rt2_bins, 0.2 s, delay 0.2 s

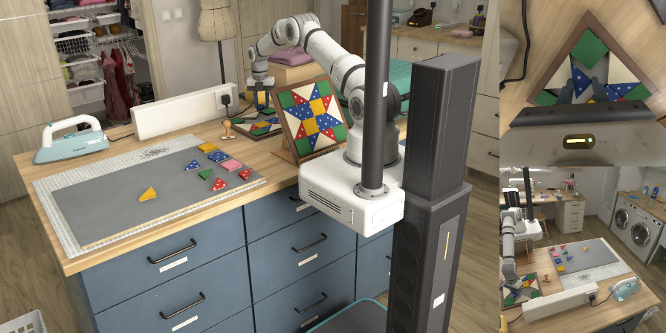R 771 -107 51, 0 0 -100, -71 -71 0, 35. Base. Camera -754 918 683, 76 -47 -45, -55 -83 -8

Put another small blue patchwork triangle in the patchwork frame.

0 129 128 121 128 128 128 182 128 128 128
